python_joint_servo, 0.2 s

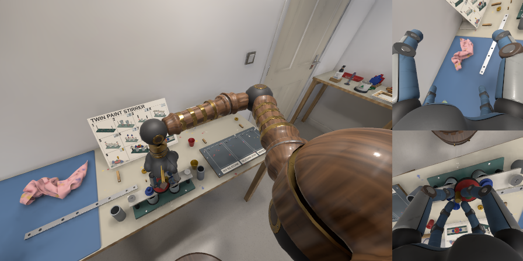R joints 41 85 -95 134 82 -90 63, 471 -90 147, 2 -1 -100, 87 50 1, 30, tips 0 -24 178, 25 -2 178, 0 25 178, -25 0 178. L joints 104 55 -63 116 -79 79 -117, 556 536 310, 66 -53 -54, -56 -82 12, 195, tips 0 110 179, 110 0 179, 0 -110 179, -110 0 179. Torso joints 319. Base. Camera 107 -38 749, 64 -35 -68, -48 -88 0
right.servo_j([0.717, 1.491, -1.655, 2.338, 1.433, -1.578, 1.100])
right.gripper.move(0.030)
right.move_thumb(0.000, -0.024, 0.178)
right.move_index(0.025, -0.002, 0.178)
right.move_middle(0.000, 0.025, 0.178)
right.move_ring(-0.025, 0.000, 0.178)
left.servo_j([1.812, 0.967, -1.101, 2.020, -1.379, 1.386, -2.042])
left.gripper.move(0.195)
left.move_thumb(0.000, 0.110, 0.179)
left.move_index(0.110, 0.000, 0.179)
left.move_middle(0.000, -0.110, 0.179)
left.move_ring(-0.110, 0.000, 0.179)
torso.move(0.319)
base.move(0.000, 0.000, 0.000)

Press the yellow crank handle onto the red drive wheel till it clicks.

right.servo_j([0.715, 1.511, -1.611, 2.343, 1.478, -1.596, 1.104])
right.move_index(0.031, 0.001, 0.179)
right.move_ring(-0.026, 0.000, 0.178)
